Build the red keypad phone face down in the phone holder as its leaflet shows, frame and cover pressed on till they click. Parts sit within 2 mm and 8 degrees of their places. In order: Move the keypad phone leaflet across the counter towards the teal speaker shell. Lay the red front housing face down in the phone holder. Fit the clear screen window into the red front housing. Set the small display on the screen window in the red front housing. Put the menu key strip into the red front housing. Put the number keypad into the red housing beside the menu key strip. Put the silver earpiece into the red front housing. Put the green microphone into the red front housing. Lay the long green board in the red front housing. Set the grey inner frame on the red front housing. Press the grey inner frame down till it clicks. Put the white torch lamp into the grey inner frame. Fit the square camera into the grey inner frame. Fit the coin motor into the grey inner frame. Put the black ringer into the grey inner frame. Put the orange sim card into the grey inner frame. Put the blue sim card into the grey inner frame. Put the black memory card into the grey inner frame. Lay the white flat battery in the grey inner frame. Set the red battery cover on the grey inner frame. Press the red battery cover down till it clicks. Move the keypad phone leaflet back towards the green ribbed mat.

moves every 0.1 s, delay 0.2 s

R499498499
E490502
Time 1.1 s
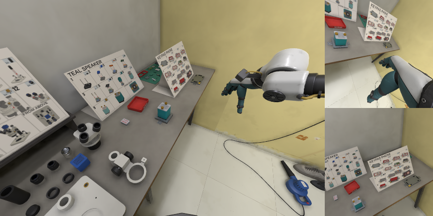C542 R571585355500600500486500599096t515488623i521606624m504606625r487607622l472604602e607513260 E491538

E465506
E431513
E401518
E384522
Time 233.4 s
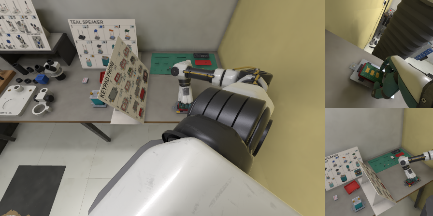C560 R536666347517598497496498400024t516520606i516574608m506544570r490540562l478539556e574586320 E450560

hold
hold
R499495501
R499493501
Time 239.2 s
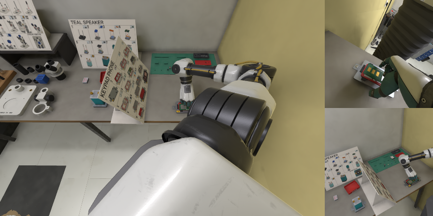C560 R539664351518598498498498400053t515500625i515593626m506543574r490540566l479539559e574585322 E450560

R499498502
R499498502
R499499502
R499499502
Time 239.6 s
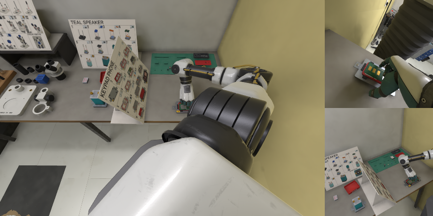C560 R539664352518598498498498400053t515500625i515593626m506543574r490540566l479539559e573586322 E450560

R499498502
R500498503
hold
R499499501i501498500
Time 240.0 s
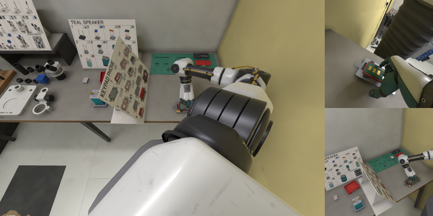C560 R539664353518598498498498400054t515500625i515594626m506543574r490540566l479539559e572587322 E450560

hold
R499499500i500498500
hold
hold
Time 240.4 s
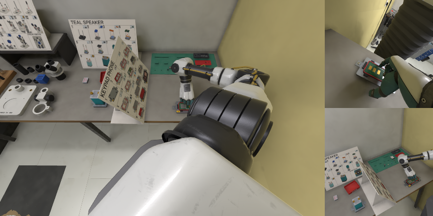C560 R539664354518598498498498400054t515500625i515594625m506543574r490540566l479539559e572588322 E450560

Ri500498500
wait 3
R499491502500503500500
R499486505500507500500
R500488512500516500500
R501495517500525499500i500501500
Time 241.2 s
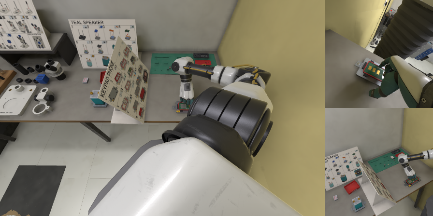C560 R539662355517598497493498400053t515500625i515592625m506544574r490540566l479539559e573584324 E450560

R501499521501529499500
R500500521501529500500
R500499521501529500500
R500499521500529499500
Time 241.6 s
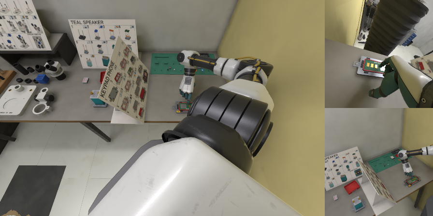C560 R539661362516598491456499410053t515500625i515593625m506544574r490540566l479539559e571581327 E450560

R500500520500528499500
R500500520501528499500
R501499520501529499500
R501499520501529500500
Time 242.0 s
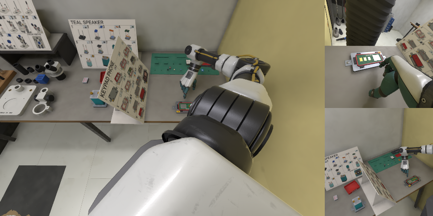C560 R539662371512598485424500435053t515500625i515593625m506544574r490540566l479539559e570581328 E450560

R501499520500529500500
R501500520500529499500
R501500521500529499500
R502499521500529499500
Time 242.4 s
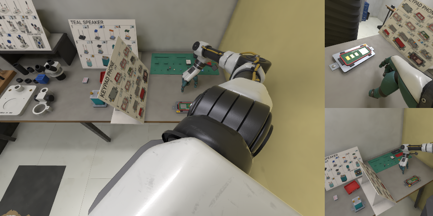C560 R540662380506598481404500472053t515500625i515593625m506544574r490540566l479539559e570579329 E450560

R502498522501529499500
R503499522501529499500
R503499523500529500500
R503499523500528500500
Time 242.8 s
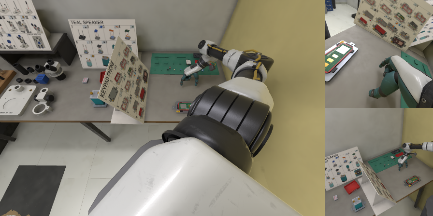C560 R541663390499598479401502514053t515500625i515593625m506544574r490540566l479539559e571577329 E450560

R503499524500529500500
R504499524500529499500
R504499524500529499500
R503499524501528500500
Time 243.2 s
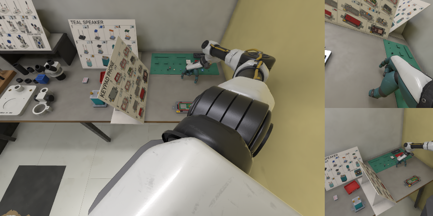C560 R543663401490598480416502554053t515500625i515593625m506544574r490540566l479539559e571577329 E450560

R504499525501529500500
R505499525500529499500
R504499526500529499500
R504499526500529500500
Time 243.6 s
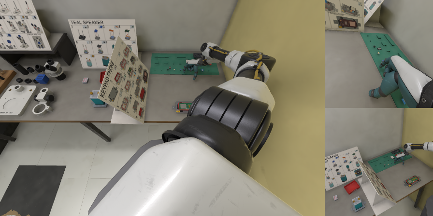C560 R545664412484598486445503583053t515500625i515593625m506544574r490540566l479539559e571578328 E450560

R504499526500529500500
R504499525500528499500
R503499525501527499500
R503499522501524499500
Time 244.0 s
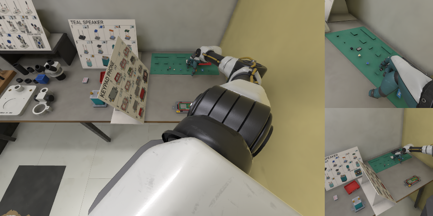C560 R547664425478597494487504599053t515500625i515593625m506544574r490540566l479539559e566586328 E450560

R501499512500515499500
R499499503500506499500
hold
hold
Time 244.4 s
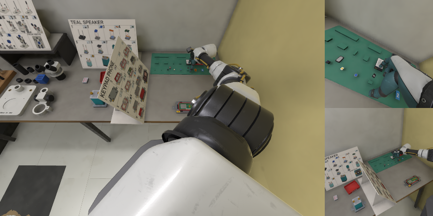C560 R548664431478598498506503600053t515500625i515593625m506544574r490540566l479539559e560592329 E450560

hold
B500496500
Ri499501500 B499489501
B498481501
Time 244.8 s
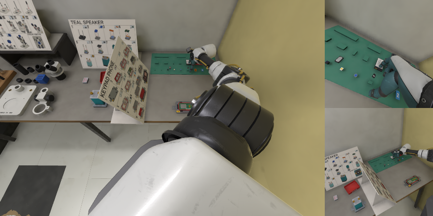C560 R549664431478598498506503600053t515500625i515593625m506544574r490540566l479539559e560592330 E450560

R501499500 B497474502
B497467502
B496463503
B496460503
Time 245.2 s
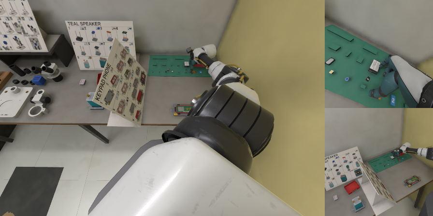C560 R549664431478598498506503600054t515500625i515594625m506544574r490540566l479539559e558592328 E450560

B496460503
B496461503
B497464503
B497467503
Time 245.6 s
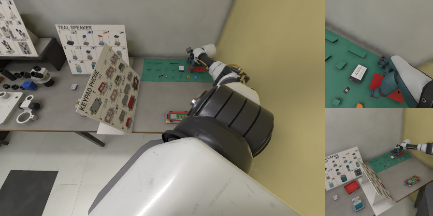C560 R548665430478598498506504600054t515500625i515594625m506544574r490540566l479539559e559592328 E450560

B497473502
Ri501500500 B498480502
B499488501
hold
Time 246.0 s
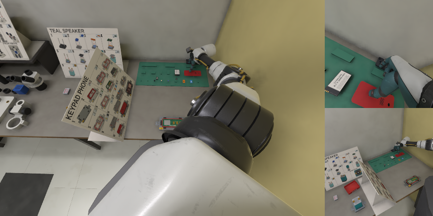C560 R548665430478598498506504600053t515500625i515593625m506544574r490540566l479539559e559592328 E450560

hold
hold
hold
hold
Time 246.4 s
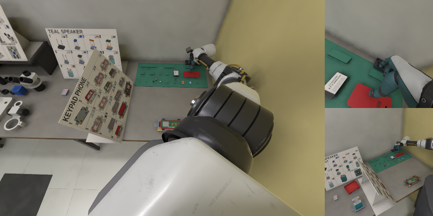C560 R548664430478598498505503600053t515500625i515593625m506544574r490540566l479539559e560592329 E450560

hold
hold
hold
hold
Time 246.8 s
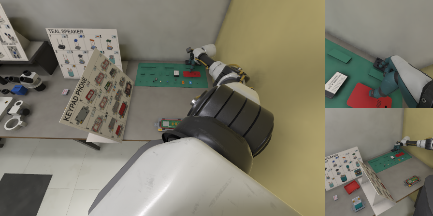C560 R548664430478598498506504600053t515500625i515593625m506544574r490540566l479539559e559592329 E450560

hold
hold
R499498498
hold
hold
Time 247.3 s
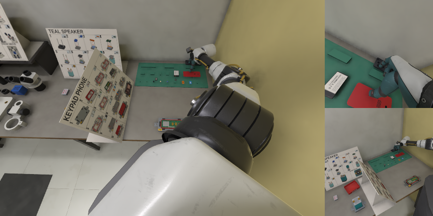C560 R548664430478598498506503600053t515500625i515593625m506544574r490540566l479539559e560592329 E450560

hold
hold
hold
R499497496
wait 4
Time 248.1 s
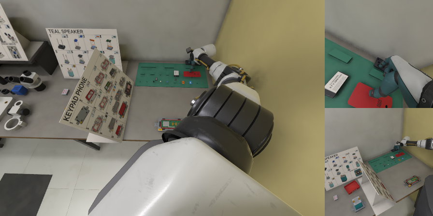C560 R548664430478598498506503600053t515500625i515593625m506544574r490540566l479539559e560592328 E450560

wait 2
R498492497500501497500
R497487497501501493500
R495486498502502487500
R493490498502503484500
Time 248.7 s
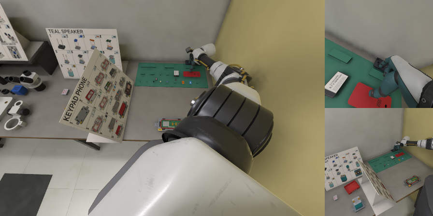C560 R548661430485599499507502600053t515500625i516593625m506544574r490540566l479539559e562591328 E450560

R494494498501502489500
hold
R499498499500500499500
hold
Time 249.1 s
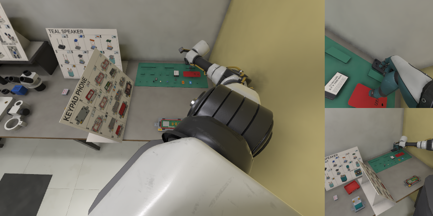C560 R547660430498600500509500600053t515500625i516593625m506544574r490540566l479539559e561593327 E450560

hold
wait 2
R500498498i500501500
Rt500497500i502504500m500501511
Rt500492500i505509500m499509532
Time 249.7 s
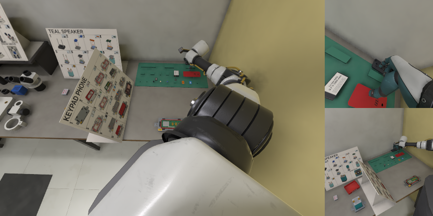C560 R547660430498600500509500600053t515500625i516593625m506544574r490540566l479539559e561593327 E450560

Rt500490499i506509500m499538547
Rt500491498i506507499m501559536
Rm501545516
Ri502503499m501528501
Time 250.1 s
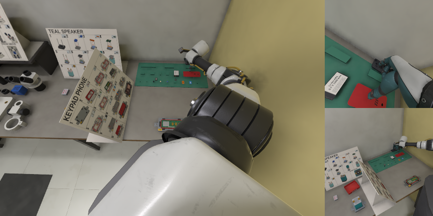C560 R547660430498600500509500600079t515491624i521603625m505566619r490540566l479539559e561593327 E450560

hold
Rm500506500
Rt500509502i500495501m500494500
Rt500517501i500488501m500487500
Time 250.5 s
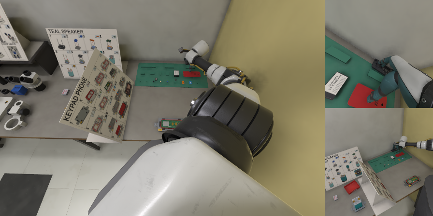C560 R547660430498600500509500600096t515488623i524605624m506606625r490540566l479539559e561593327 E450560

Ri500489500m500488500
Rt500511500i500493499m500488500
Rt500513500i500492499m500488500
Rt500514500i500489500m500488500
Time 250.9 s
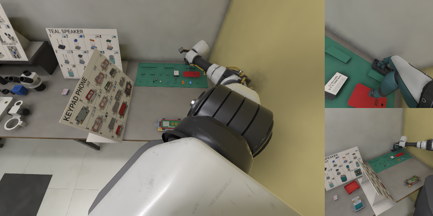C560 R547660430498600500509500600073t515505624i524592626m506592625r490540566l479539559e561593327 E450560

Rt500512500i500489500m500488500
Rt500510500i500488500m500488500
Rt500509500i500488500m500488500
Rt500509500i500488500m500488500
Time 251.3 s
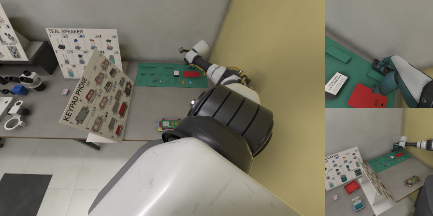C560 R547660430498600500509500600046t515518624i524580626m506578625r490540566l479539559e561593327 E450560

Rt500504500m500495500
Rt500503500i500494500m500496500
Rt500500499i500499500m500499500
Rt500506499i500497499m500496499r500500499l500500499
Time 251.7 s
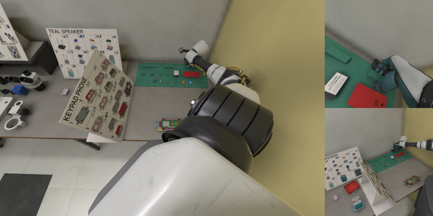C560 R547660430498600500509500600025t515527625i524567626m506566625r490540566l479539559e561593327 E450560

Rt500501500m500499500r499500500l501500500
Rt500506499i500496499m500497499r500500499l500500499
Rt500499501i500500501m500501501r500500501l500500501
Rt500503499i499500500m500498499r501500500
